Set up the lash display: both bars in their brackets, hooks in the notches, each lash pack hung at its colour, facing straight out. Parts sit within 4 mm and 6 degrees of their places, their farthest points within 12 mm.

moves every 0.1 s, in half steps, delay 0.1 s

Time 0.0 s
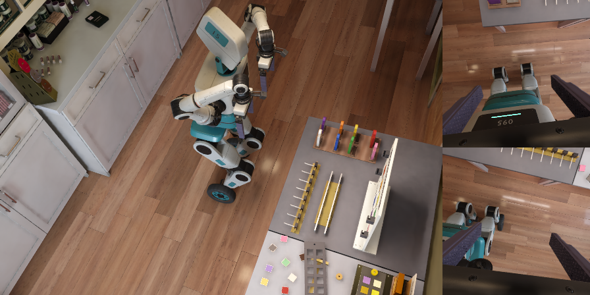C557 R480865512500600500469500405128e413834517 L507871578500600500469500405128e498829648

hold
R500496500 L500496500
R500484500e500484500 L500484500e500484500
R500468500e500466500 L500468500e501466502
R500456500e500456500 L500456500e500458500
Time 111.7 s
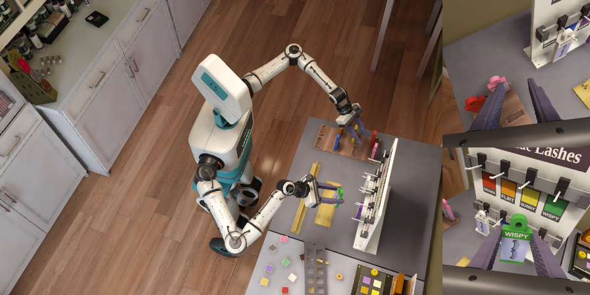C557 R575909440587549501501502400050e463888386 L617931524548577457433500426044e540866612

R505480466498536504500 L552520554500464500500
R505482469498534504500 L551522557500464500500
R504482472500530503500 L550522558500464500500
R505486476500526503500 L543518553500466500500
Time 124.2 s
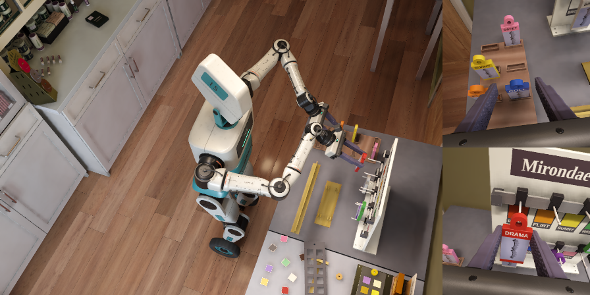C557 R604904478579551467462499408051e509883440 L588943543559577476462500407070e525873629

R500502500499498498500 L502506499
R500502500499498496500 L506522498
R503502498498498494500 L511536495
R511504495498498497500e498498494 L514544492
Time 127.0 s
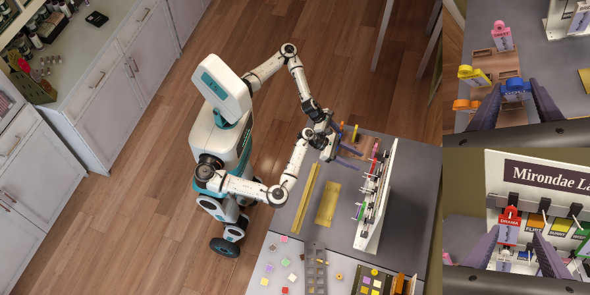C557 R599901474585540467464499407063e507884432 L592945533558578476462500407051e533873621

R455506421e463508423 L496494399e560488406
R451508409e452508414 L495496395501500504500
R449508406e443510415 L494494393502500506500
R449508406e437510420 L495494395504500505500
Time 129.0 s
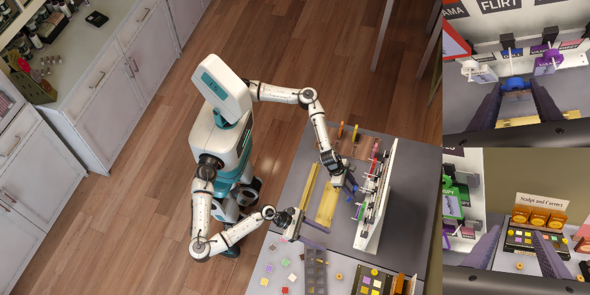C557 R553907391585541466464499407063e429881379 L597943461548585480462500407051e550873547

hold
R500500500 L506502498
L515506497
L519508496500500497500
L522508494
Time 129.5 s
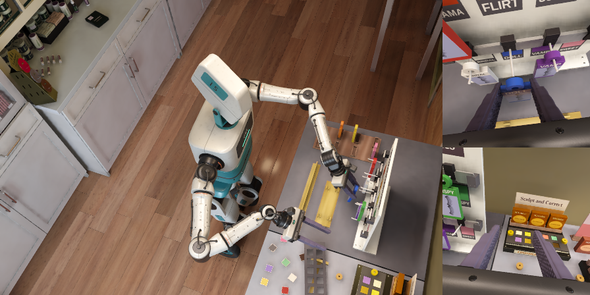C557 R553907391585541466463499407063e429881379 L598944461548585480462500407051e550873546

L523506491498500497500
L522506489
L521506492498500497500
L520506490498500494500
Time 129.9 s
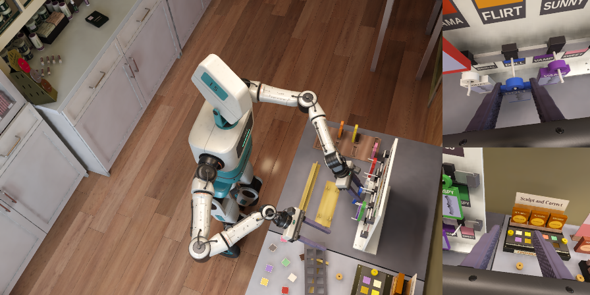C557 R553907391585541466463499407063e429881378 L603945459550584480462500407051e549875544

L521506492497500492500
L521504492497500492500
L515502494498500494513
hold
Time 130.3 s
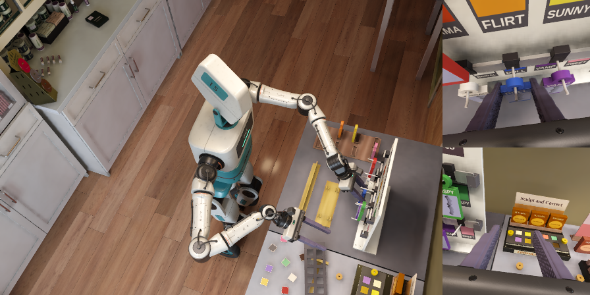C557 R553907391585541466463499407063e429881379 L608946457554581478463500407051e549877542

hold
L500500500
hold
hold
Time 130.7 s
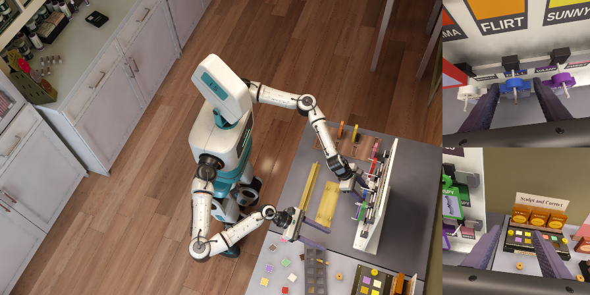C557 R553907391585541466463499407063e429881379 L609947457555581478462500407064e548878541

hold
hold
L491486504
L477468509e509472519
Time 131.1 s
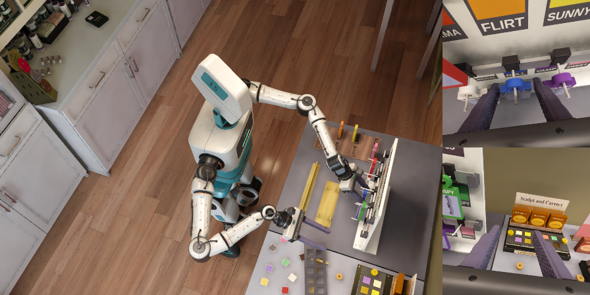C557 R553907391585541466463499407063e429881379 L609947457555581478462500407064e548878541

L467452516e510460527
L462446523
L466454532
L472466543500500500500
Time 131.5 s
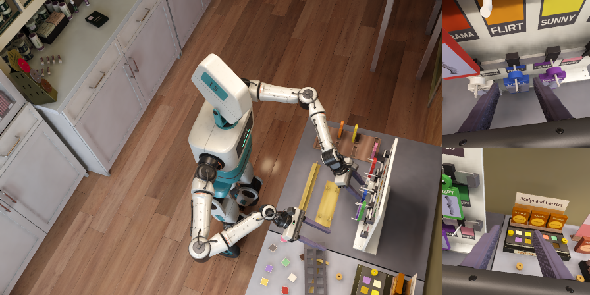C557 R553907391585541466463499407063e429880379 L602937460555580478462500407064e550870548

L478476558
L480484571
L481490586500500500500e505482585
L482490597e500480594
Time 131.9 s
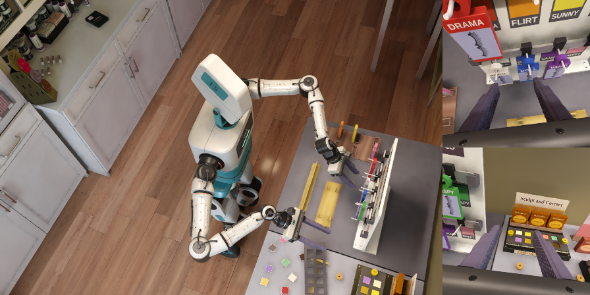C557 R553907390585541466463499407063e429880379 L597931472555580477462500407064e553866562

L480490601502498499500
L480492601502498499500
L480492601500500500500
L481490603500500500500e471496603
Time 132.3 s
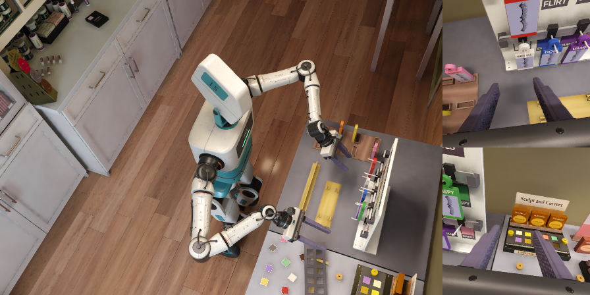C557 R553907391585541466463499407063e429881379 L592929494557579477463500407064e551863583

L483492602e463494599
L483494602502500499500
L488500603
L494506604499498498507
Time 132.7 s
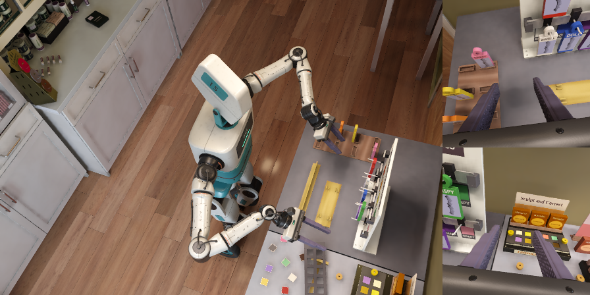C557 R553907390585541466464499407063e429881379 L588927516557578477462500407064e543863606

L501514600
L507522599502500499500
L515532595502500499500
L523538592
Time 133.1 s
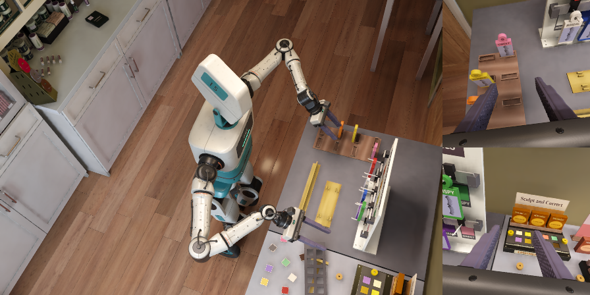C557 R553907391585541466464499407063e429881379 L587930538559578476463500407071e528869626

L531544586
L534546577500500497500
L528538559
L519526540
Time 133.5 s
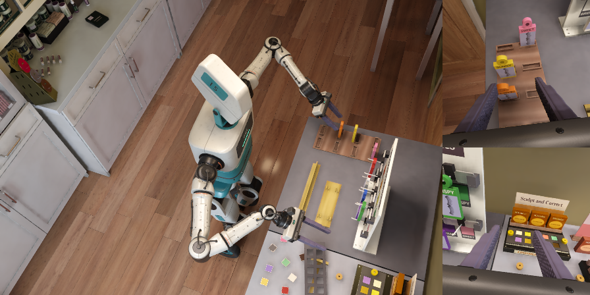C557 R553907391585541466463499407063e429881378 L593939557559577476462500407071e514874636

L509514519500498500500
hold
L500500500
hold
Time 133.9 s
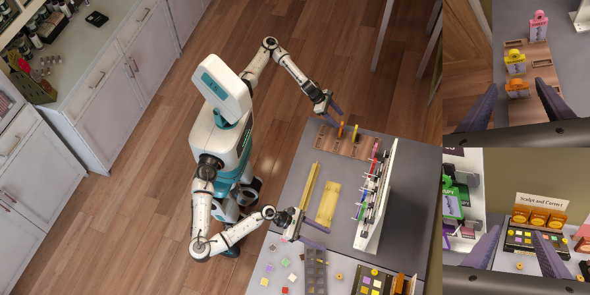C557 R553907391585541466463499407063e429881379 L596943563560577477463501407071e512875637

L502502499
L508516497
L512534496500502500500
L515544494
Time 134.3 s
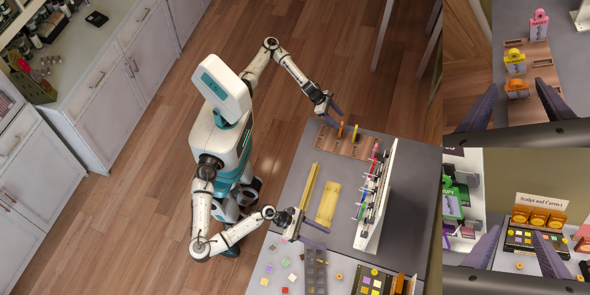C557 R553907391585541466463499407063e429881379 L597945562560577477463501407071e513875637

L514546492e527500486
L514540495e525498487
L512532496500500500477e521498487
L508520497
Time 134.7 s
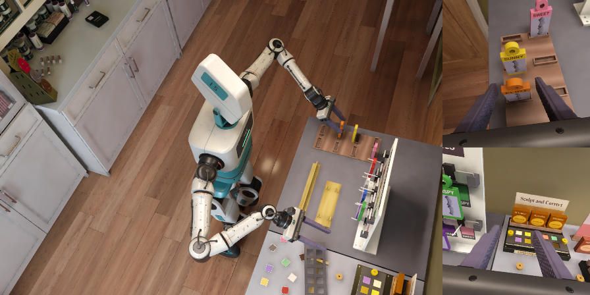C557 R553907391585541466463499407063e429880379 L600955561559577476462501407071e518875634

hold
L500502500
hold
hold
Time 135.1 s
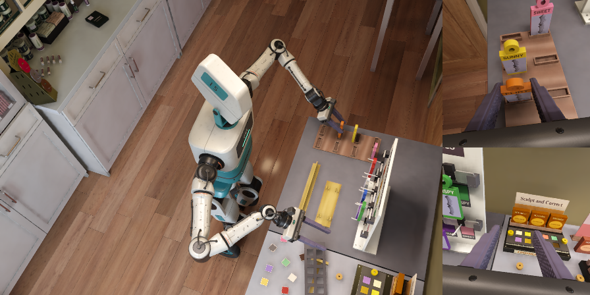C557 R553907391585541466463499407063e429881379 L601956561559577476462501407051e520875633

hold
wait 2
L500480500
L499460498
L499448491
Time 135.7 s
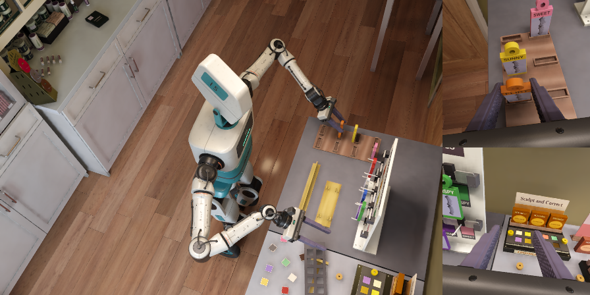C557 R553907391585541466463499407063e429881379 L601953561559577476462501407051e519875633

L497448482
L497454465
L496460446501500502500
L493462426502500503500
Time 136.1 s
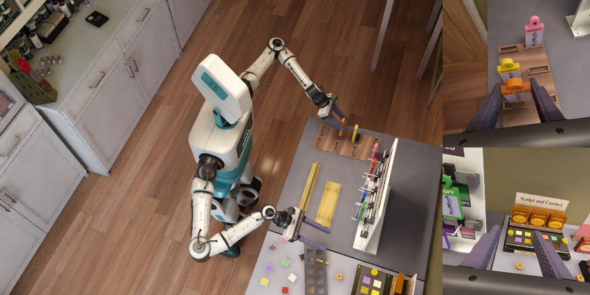C557 R553907391585541466463499407063e429881379 L600943555559577476462501407051e519873633

L490458408501500504500e563476444
L489456399501500504500e566468434
L488456402501500504500e561464428
L488456402501500504500e556468424
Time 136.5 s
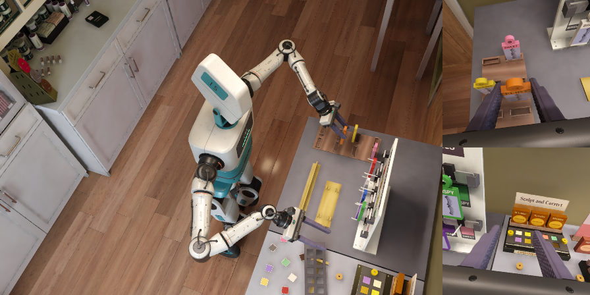C557 R553907391585541466463499407063e429880379 L598934535557579477462500407051e532868622

L490454401501500504500
L490456401501502504500
L490456401501502504500
L488456402501500504500e530464406
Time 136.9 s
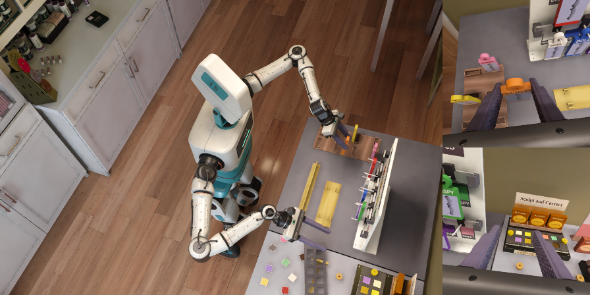C557 R553907391585541466463499407063e429880379 L596924513554581478462500408051e544861604

L488456402501500504500
L490454401
L490454401501502504500
L488454402
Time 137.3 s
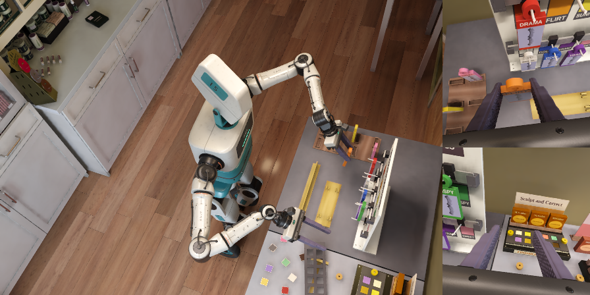C557 R553907391585541466463499407063e429881379 L593914491551583479462500407051e550855583

L488456402501500504500e495474402
L490460411
L493466423501500502500
L506478444
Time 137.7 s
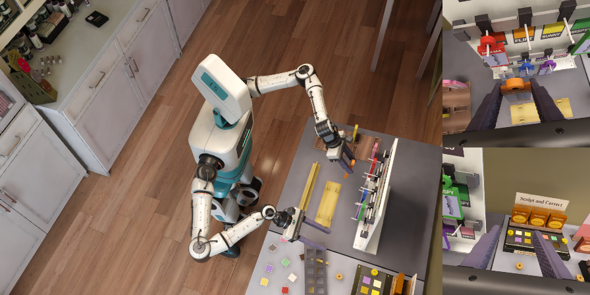C557 R553907390585541466463499407063e429881379 L591905471548585480462500407051e549850561

L518488457
L529498469
L532504479
L522504489
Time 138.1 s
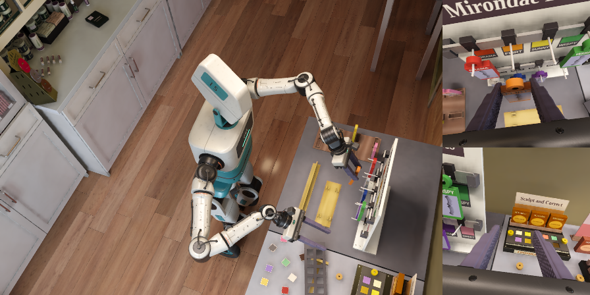C557 R553907391585541466463499407063e429881379 L595903462548586480462500407051e547850549

hold
hold
L498500501500500500500
L501500502
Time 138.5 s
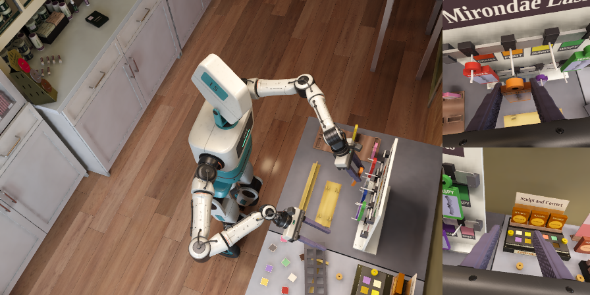C557 R553907391585541466463499407063e429881379 L597903461548585480462500408051e547851547

L504504499499500498500
L508506497499500496500
L514508495499500496500
L521508492
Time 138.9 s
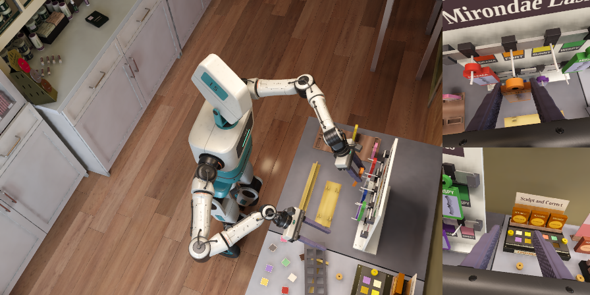C557 R553907391585541466463499407063e429881379 L599904461550584480462500408051e547852547

L526508488499500498500
L526506488
L525506490498500494500e497500485
L525506490497500492500
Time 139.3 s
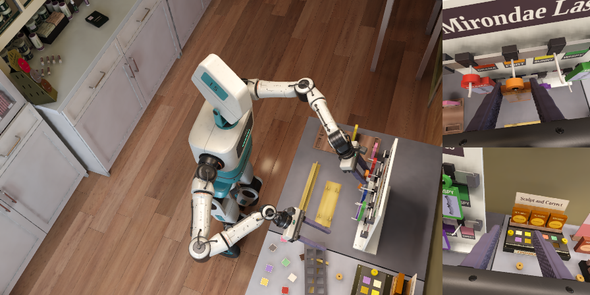C557 R553907390585541466463499407063e429881379 L604905459551584479462500407051e547854544

L524504492497500492500
L520504493497500492513
L511504495
L503502498
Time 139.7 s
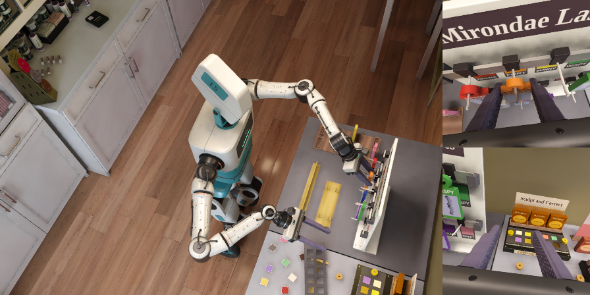C557 R553907391585541466463499407063e429881379 L609907457555580478462500407051e546855543

hold
hold
hold
hold
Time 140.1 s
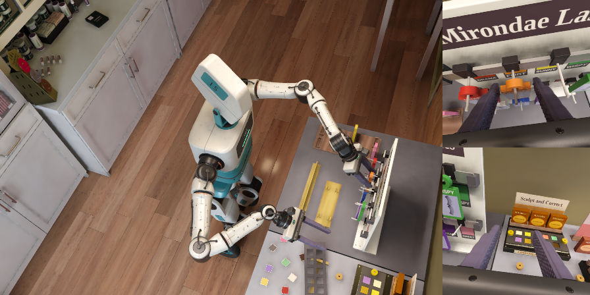C557 R553907391585541466463499407063e429881379 L609907457555580477462500407064e546855543

hold
L489484505
L475464510
L461442518
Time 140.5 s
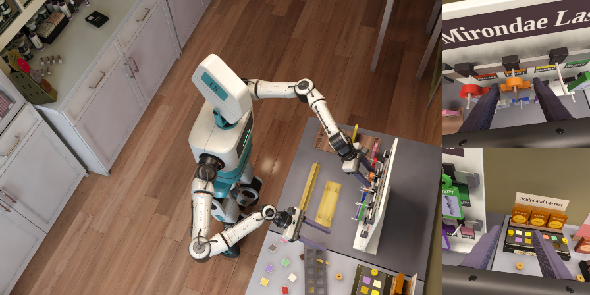C557 R553907390585541466463499407063e429881379 L607904457555580478462500407064e546854543

L453432524
L457444529500500500500
L468466534e498470538
L479488543499500498500
